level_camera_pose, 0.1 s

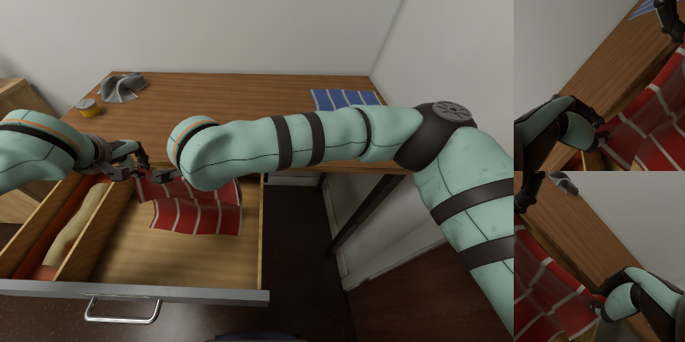R -68 349 274, 0 100 2, 5 -2 100, 0, tips 13 37 102, 17 47 104, 3 47 104. L -255 349 283, 0 100 2, -4 2 -100, 0, tips 13 -35 103, 17 -47 105, 4 -49 104. Base. Head 0 36. Camera 531, 0 77 64, 100 0 0
R483587319500600502505498600000t500500500i500500500m500500500 L436587321500600502496502400000t500500500i500500500m500500500 B500500500 E500500

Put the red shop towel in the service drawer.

R483590322500600505505495600000t502506498i500494498m500499499 L436590324500600505496505400000t501492497i500508497m500502499
